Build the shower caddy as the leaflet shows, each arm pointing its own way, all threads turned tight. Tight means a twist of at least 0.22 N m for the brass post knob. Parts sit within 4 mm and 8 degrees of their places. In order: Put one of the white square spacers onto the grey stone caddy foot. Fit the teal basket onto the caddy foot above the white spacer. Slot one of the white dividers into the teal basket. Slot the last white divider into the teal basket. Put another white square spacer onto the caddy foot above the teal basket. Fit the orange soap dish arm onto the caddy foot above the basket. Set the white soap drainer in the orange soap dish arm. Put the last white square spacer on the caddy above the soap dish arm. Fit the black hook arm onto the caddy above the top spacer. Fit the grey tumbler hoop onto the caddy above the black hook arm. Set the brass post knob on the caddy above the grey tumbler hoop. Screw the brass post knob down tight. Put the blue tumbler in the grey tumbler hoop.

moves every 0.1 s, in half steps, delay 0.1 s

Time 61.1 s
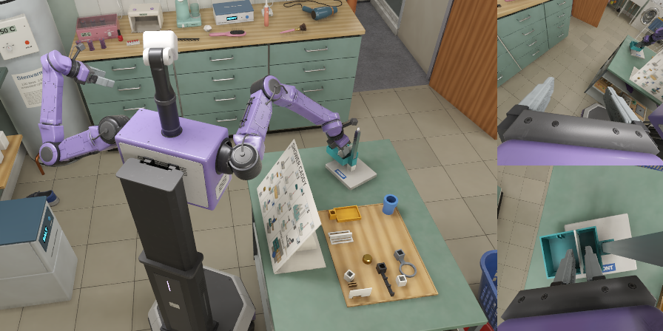C545 R595836606538590520552497415022e510735579 L353756633568562539556490418094e311788560

hold
hold
R494486497
R485462492
R468432483500496500500
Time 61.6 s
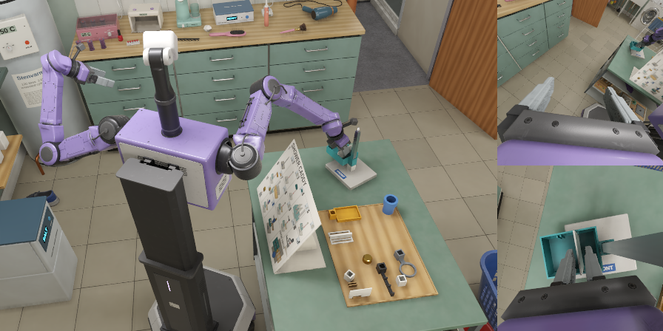C545 R595836606538590520552497415022e508734578 L353756633568562539556490418094e311788560

R453408471500490500500e463402465
R444406455500478500500e482378440
R447422438501466502500e509372418
R459452422499456503500
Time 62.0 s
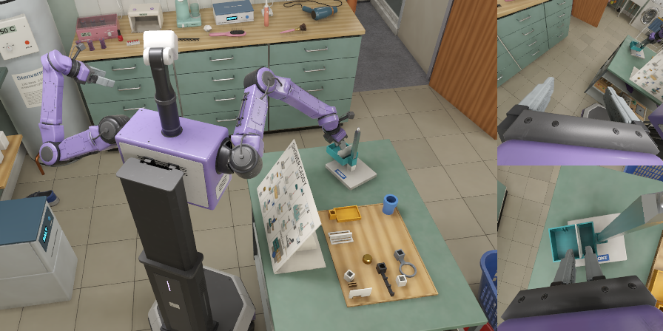C545 R587822601537590522558496418022e505716571 L352756633569562539556490418094e311788560

R474476412499450503500
R484494406499448503500
R490504404501448502500
R493510402501448502500e566470424
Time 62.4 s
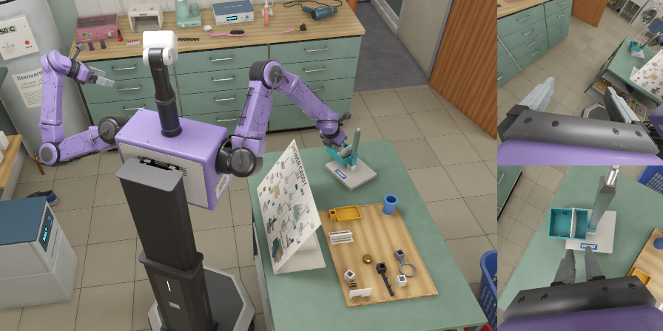C545 R583817587529590531578497437022e515703555 L353756633569562539556490418094e311788560

R495512401500448500500e559486440
R499514399500448500500e553496450
R499514399500448500500
R500514398498448501500
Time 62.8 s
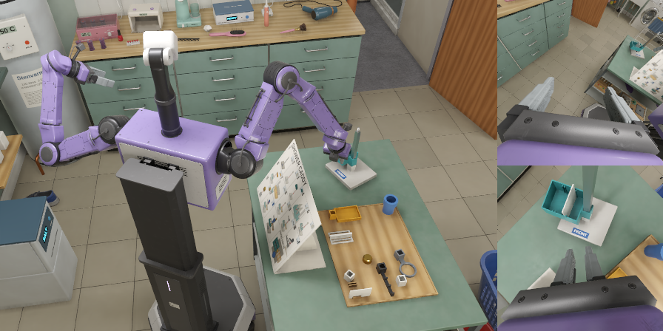C545 R582819571519590539593497462022e524701545 L353756633569562539556490418094e311788560

R501514395498448501500
R502514397498448501500
R501514395501450502500e550516458
R499514396501450502500
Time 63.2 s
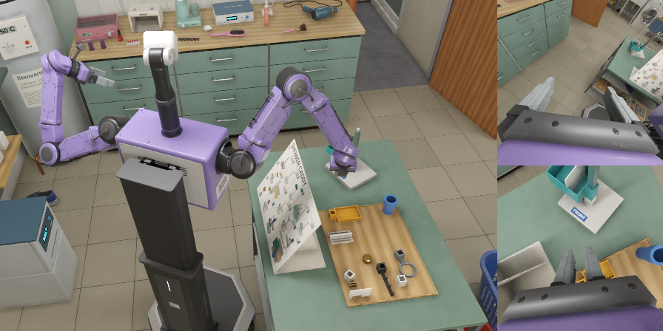C545 R583821554506590542600498491022e533703536 L353756633569562539556490418094e311788560

R501514395501450502500
R501514395498450501500
R501514395498450501500
R500514394498448501500
